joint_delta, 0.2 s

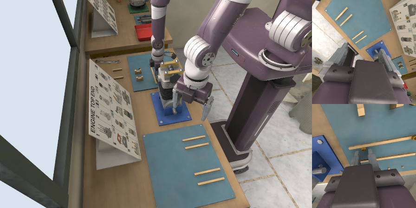R joints 5 59 33 85 3 3 -8, 404 -220 30, 0 0 -100, 0 -100 0, 26. L joints 13 13 33 102 0 31 31, 398 268 282, 0 0 -100, 70 -72 0, 94. Torso joints 826. Base. Camera 587 657 787, -12 -65 -75, -98 21 -2

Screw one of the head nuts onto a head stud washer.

R500522501481504496496500 B500500500
